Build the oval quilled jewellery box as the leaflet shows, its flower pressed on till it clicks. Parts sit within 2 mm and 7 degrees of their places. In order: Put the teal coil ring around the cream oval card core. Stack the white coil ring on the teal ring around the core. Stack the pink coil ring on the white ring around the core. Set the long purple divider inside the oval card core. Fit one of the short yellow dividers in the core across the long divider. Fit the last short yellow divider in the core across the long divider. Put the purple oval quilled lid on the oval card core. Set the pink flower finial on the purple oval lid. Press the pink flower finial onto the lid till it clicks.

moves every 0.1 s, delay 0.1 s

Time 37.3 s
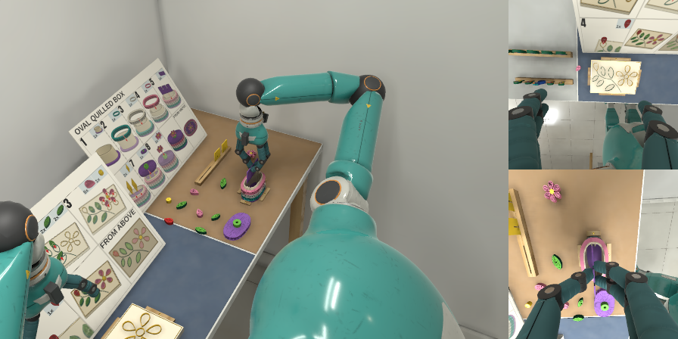C541 R496704485500600501590500456000t500493645i512507646m488508646e570650494 L419664342500600501545499590126t500575645i512426647m488426647e430641277

hold
hold
hold
R499502500499501498500
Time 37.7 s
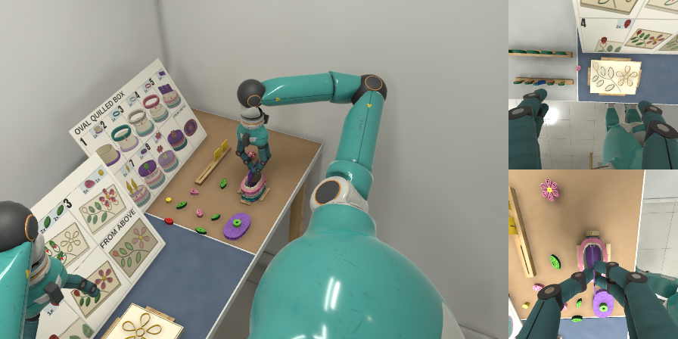C541 R496704485500600500590500457000t500493645i512507646m488508646e570650494 L419664342500600500545500590126t500575645i512426647m488426647e430641277

R498505500499502497500
R498506500
R500506500
R501506500
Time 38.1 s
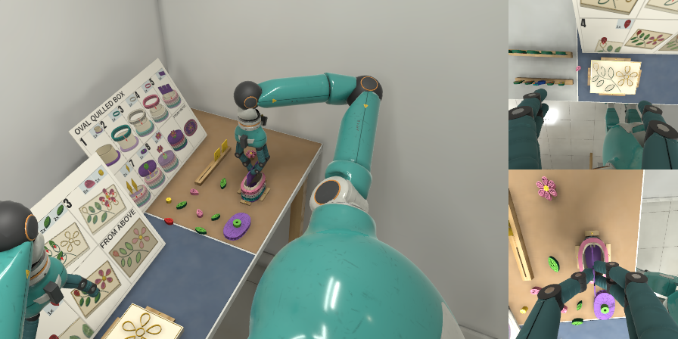C541 R495706485502600499589497455000t500493645i512507646m488508646e568651495 L419664342500600500545500590126t500575645i512426647m488426647e430641277

R500506500
R500505500
R500505500
R500506500
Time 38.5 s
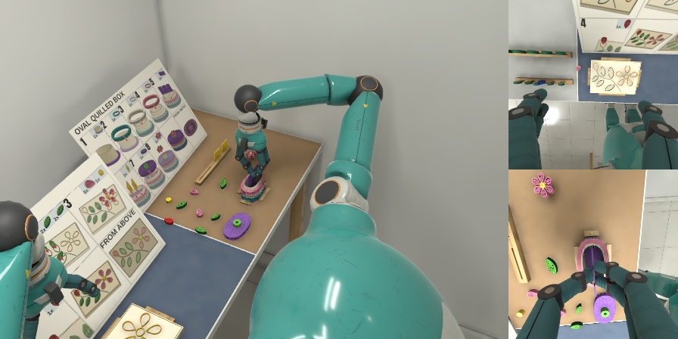C541 R496709485503600499589497455000t500493645i512507646m488508646e568651495 L419664342500600500545500590126t500575645i512426647m488426647e430641277

R500506500
R500505500
R500505500
R500506500
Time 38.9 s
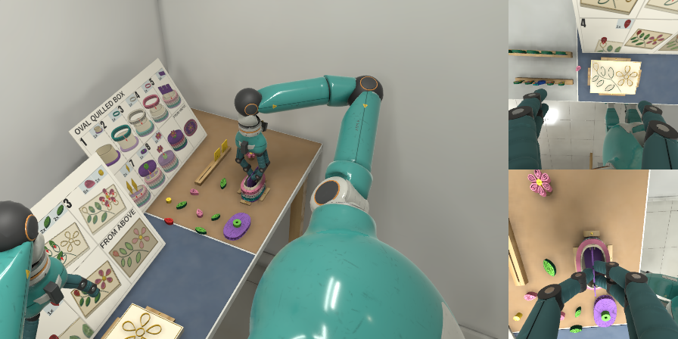C541 R496711485502600499589497455000t500493645i512507646m488508646e569651495 L419664342500600500545500590126t500575645i512426647m488426647e430641277

R500506500
R500506500
R500505500t500506497i500495498m500495498
Rt500499500i500499500m500499500
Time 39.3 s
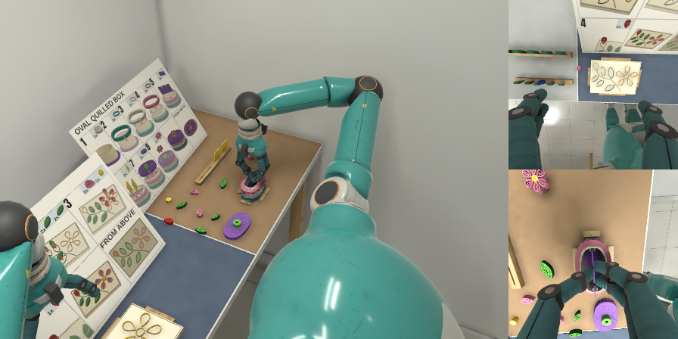C541 R496714485503600499589497455000t500493645i512507647m488508646e568652495 L419664342500600500545500590126t500575645i512426647m488426647e430641277

Rt500498500i500502500m500502500
Rt500498500i500503500m500503500
Rt500498500
hold
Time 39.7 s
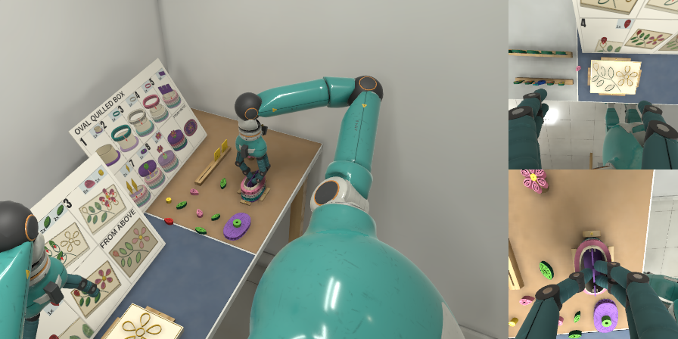C541 R496714485502600499589497455003t500490645i512510647m488510646e568652495 L419664342500600500545500590126t500575645i512426647m488426647e430641277

Rt500498500
hold
hold
hold
R499491501t500499500
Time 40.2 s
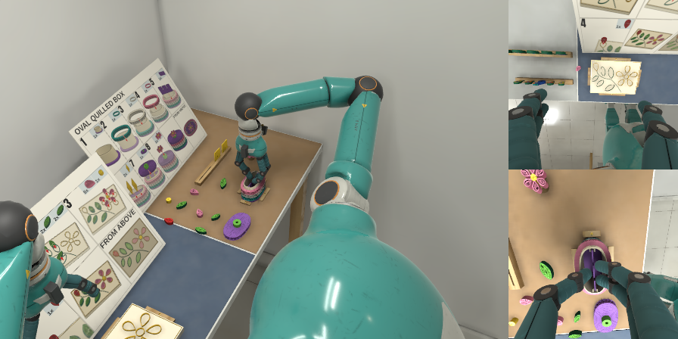C541 R496714485502600499589497455005t500489645i512511647m488511646e568652495 L419664342500600500545500590126t500575645i512426647m488426647e430641277

R497483503
R488483515
R477488528t500496500i500504500m500504500
R470495537
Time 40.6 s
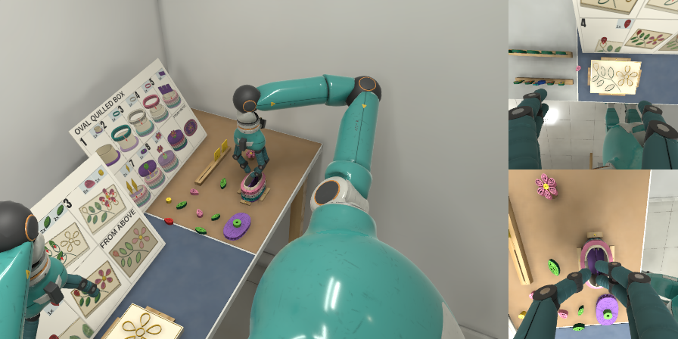C541 R493708488502600499589498455006t500488645i512511647m488511646e566653496 L419664341500600501545499590126t500575645i512426647m488426647e430641277

R467499541501499501500e466520512
R466500542t500498500i500502500e464516509
R466500542e461517507
R467501540
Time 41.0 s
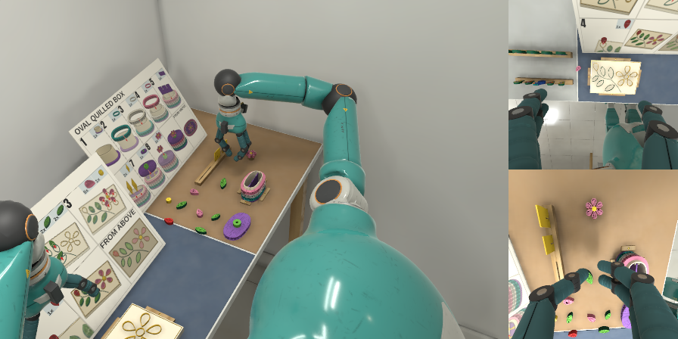C541 R477706507501600499590498456014t500484645i512515647m488515646e547664502 L419664342500600500545500590126t500575645i512426647m488426647e430641277

R471503535501500501500
R481508524
R491512512
R497509505
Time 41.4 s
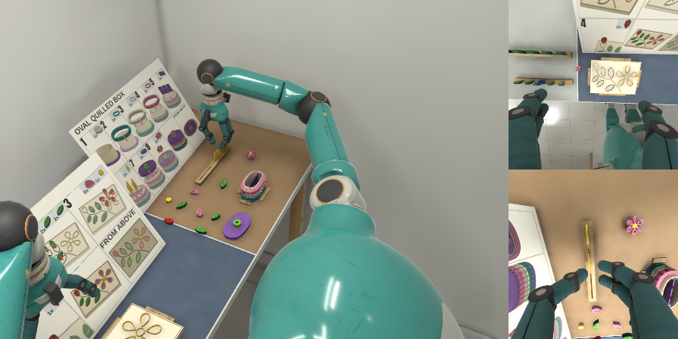C541 R467709520501600499590499456014t500484645i512515647m488515646e537668502 L419664342500600500545500590126t500575645i512426647m488426647e430641277

R499503501
hold
hold
R500505501
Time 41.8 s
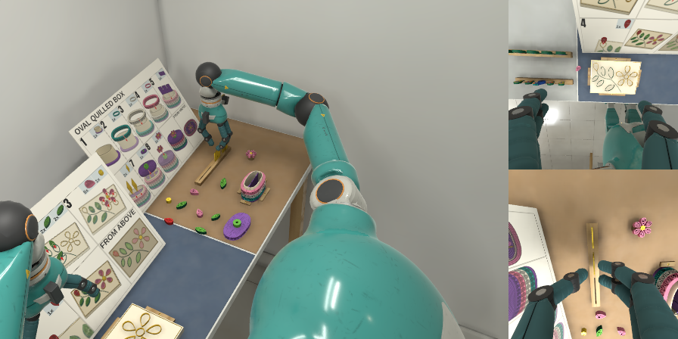C541 R466710520501600500590499456014t500484645i512515647m488515646e537668502 L419664342500600500545500590126t500575645i512426647m488426647e430641277

R501510501
R501512501
R500511500
R500511500
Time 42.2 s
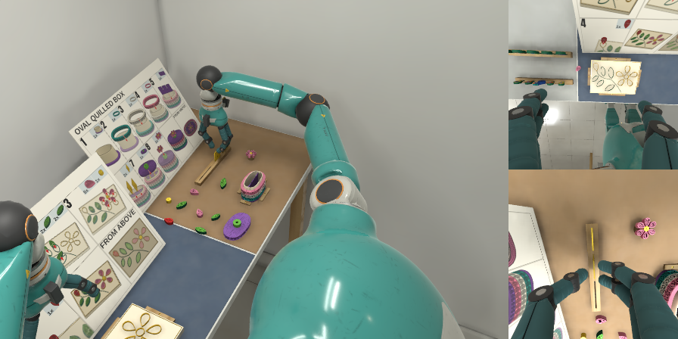C541 R467714521501600500590500456014t500484645i512515647m488515646e538670503 L419664342500600500545500590126t500575645i512426647m488426647e430641277

R500509500
R500505500
hold
hold
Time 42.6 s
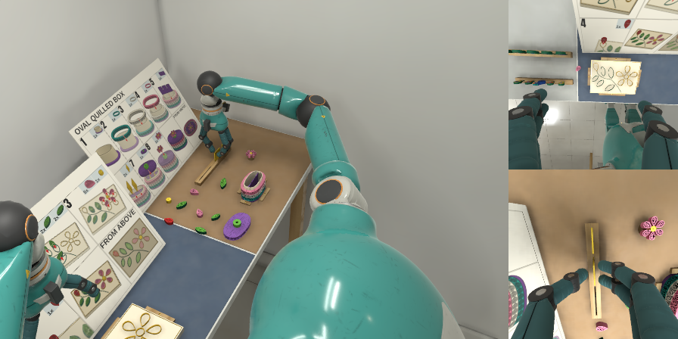C541 R467717521500600500590500456014t500484645i512515647m488515646e538670503 L419664342500600500545500590126t500575645i512426647m488426647e430641277

Rt500504500i500495500m500496500
Rt500505500
Rt500505500i500495500m500495500
Rt500505500i500494500m500495500
Rt500505500i500494500m500495500
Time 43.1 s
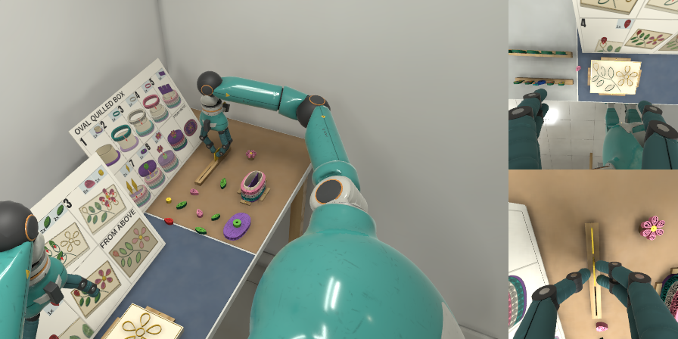C541 R467717521500600500590500456005t500489645i512510647m488510646e538670503 L419664342500600500545500590126t500575645i512426647m488426647e430641277

Rt500505500i500495500m500495500
Rt500502499i500498499m500499499
Rt500506497i500494497m500496498
Rt500511494i500491495m500492496
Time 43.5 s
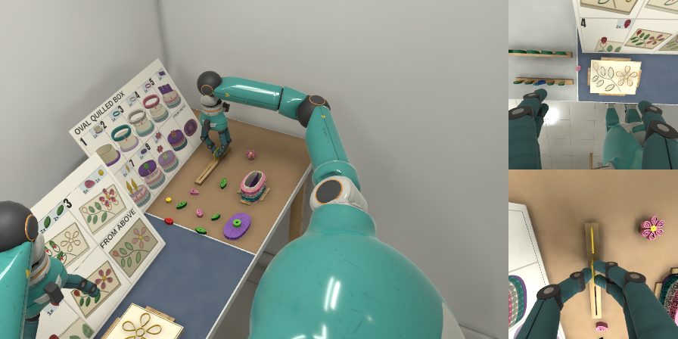C541 R467717521500600500590500456000t500491646i512507647m488508647e538670503 L419664342500600500545500590126t500575645i512426647m488426647e430641277

Rt500512494i500490495m500491496
Rt500512494i500489495m500491496
hold
hold
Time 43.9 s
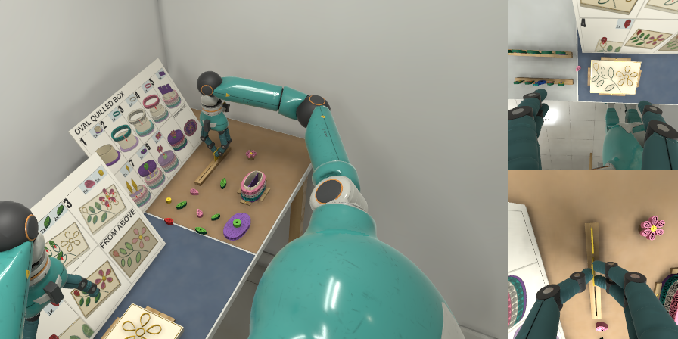C541 R467717521501600500590500456000t500492645i512506646m488507646e538670503 L419664342500600500545500590126t500575645i512426647m488426647e430641277

R500491500
R500481499500499501500
R503472497500495501500
R506468493500490500500
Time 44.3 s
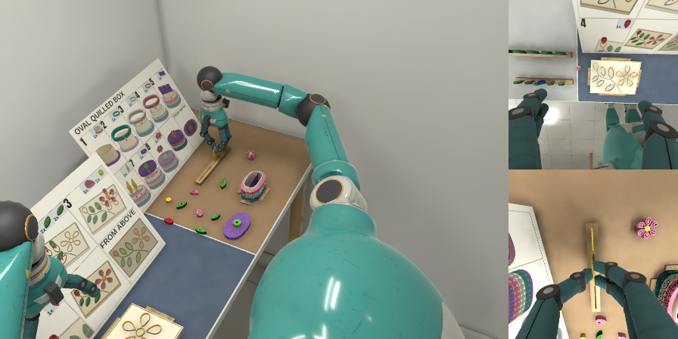C541 R467710520500600500591500459000t500492645i512506646m488507646e538668502 L419664342500600500545500590126t500575645i512426647m488426647e430641277

R510473489500486499500
R512484487500483499500
R512492487499481500500
R512496487499481500500
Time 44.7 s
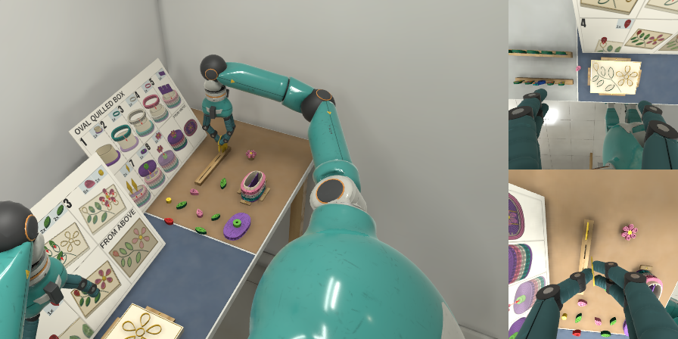C541 R472702515500600500598500482000t500492645i512506646m488507646e542665502 L419664342500600500545500590126t500575645i512426647m488426647e430641277

R513499487500481499500
R513500487500481499500
R512500486499481500500
R512500486499481500500
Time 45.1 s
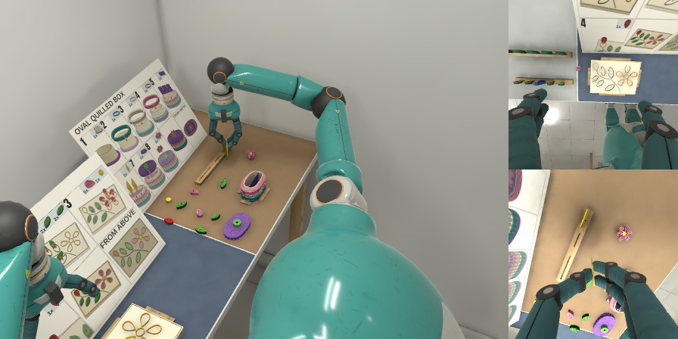C541 R477702509501600501599499510000t500492645i512506646m488507646e549663502 L419664342500600500545499590126t500575645i512426647m488426647e430641277

R513500487500481499500
R513500487500481499500
R512500486499481500500
R512500486499481500500
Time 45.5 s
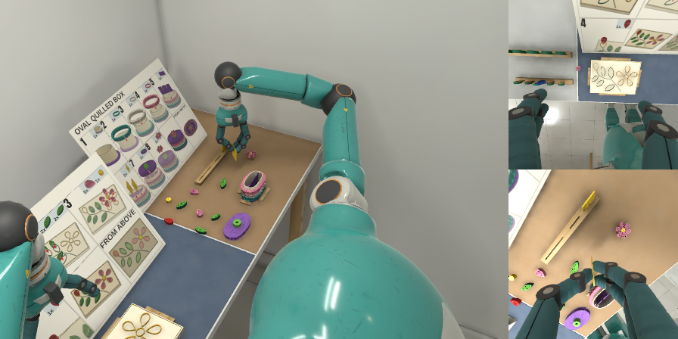C541 R483702503501600501592499538000t500492645i512506646m488507646e555660500 L419664342500600500545499590126t500575645i512426647m488426647e430641277

R513500486500481500500
R513500487500481499500
R512500487500481499500
R512500487500481500500
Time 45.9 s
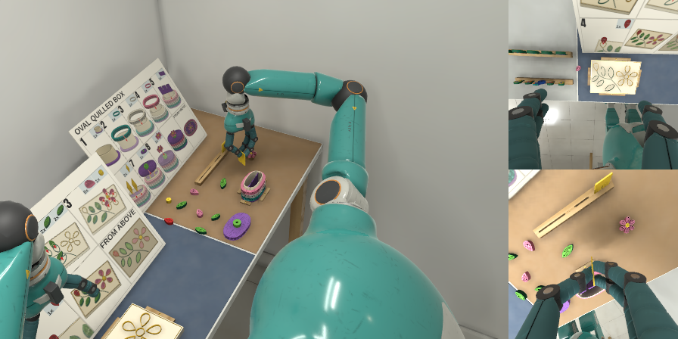C541 R488702497502600502578498563000t500492645i512506646m488507646e561656498 L419664342500600500545499590126t500575645i512426647m488426647e430641277

R513499486499482500500
R513499486499481500500
R512500486500481500500
R512501487500482500500
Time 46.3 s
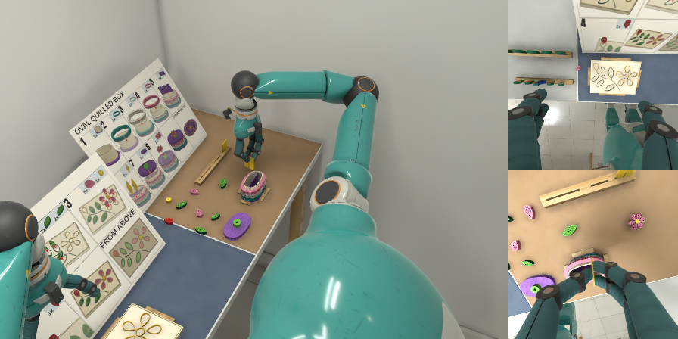C541 R494702491501600502557497582000t500492645i512506646m488507646e568651495 L419664342500600500545500590126t500575645i512426647m488426647e430641277

R509504490500486500500
R506508494500491499500
R503506497
hold
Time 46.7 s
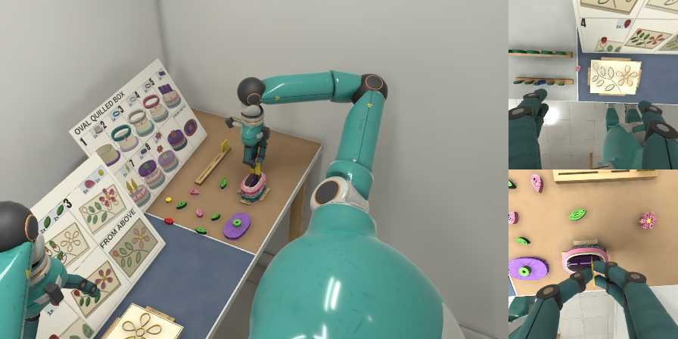C541 R497704488501600503544497590000t500492645i512506646m488507646e571649493 L419664342500600500545500590126t500575645i512426647m488426647e430641277

hold
hold
R500503500501502500500
R500505499502503500500
R500506499501503500500
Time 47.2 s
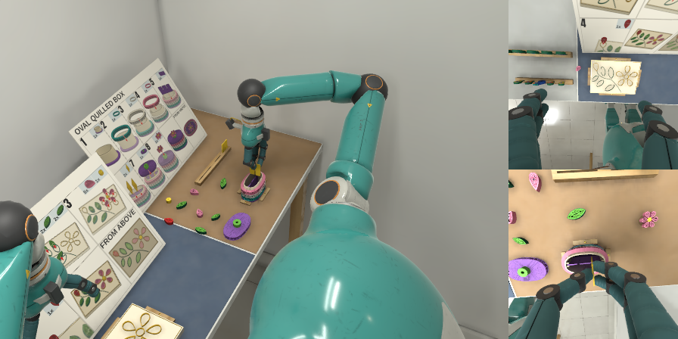C541 R497705488501600503546496589000t500492645i512506646m488507646e571649493 L419664342500600500545500590126t500575645i512426647m488426647e430641277

R500505500
R500505500
R500506500
R500506500
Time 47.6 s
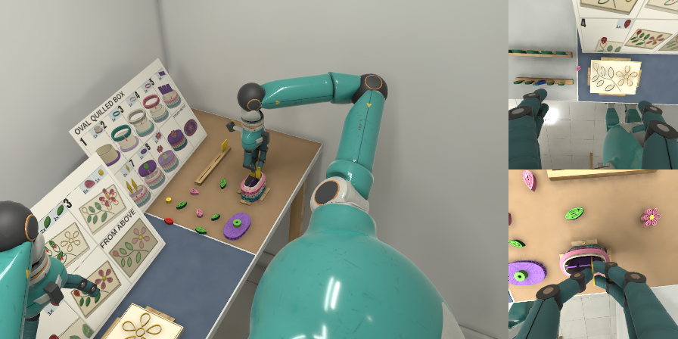C541 R497708488502600504547496588000t500492645i512506646m488507646e571649493 L419664342500600500545500590126t500575645i512426647m488426647e430641277

R500505500
R500506500
R500506500
R500506500
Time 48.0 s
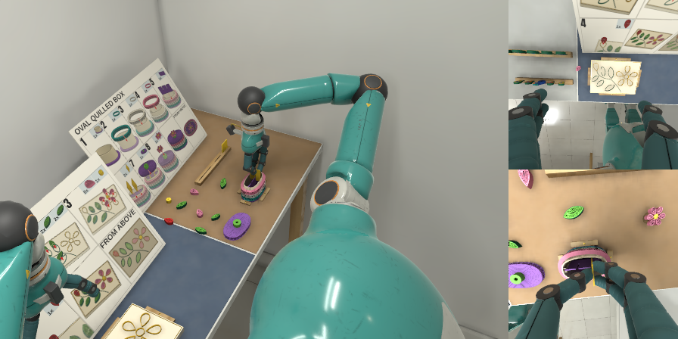C541 R497710488502600504547496588000t500492645i512506646m488507646e571649493 L419664342500600500545500590126t500575645i512426647m488426647e430641277

R500506500
R500506500
R500505500t500509496i500492497m500493497
R500503500t500504499i500497499m500497499
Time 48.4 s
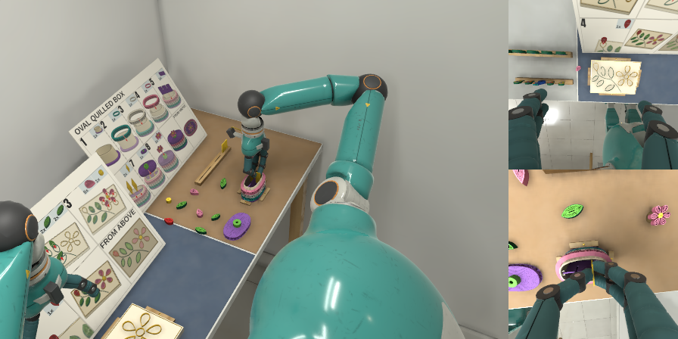C541 R497713488502600504547496588000t500492645i512506647m488507646e571649493 L419664342500600500545500590126t500575645i512426647m488426647e430641277

Rt500499500i500501500m500501500
R500500500501500500500t500498500i500502500m500502500
Rt500497500i500503500m500503500
hold
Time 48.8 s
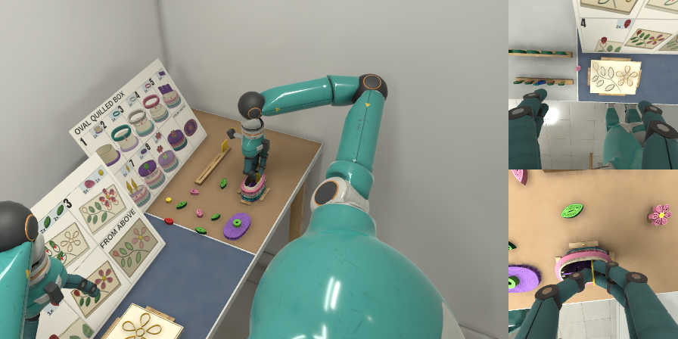C541 R497713488502600504547495588001t500490645i512508647m488509646e571649493 L419664342500600500545500590126t500575645i512426647m488426647e430641277

Rm500501500
hold
Ri500502500
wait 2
R499492500i500501500
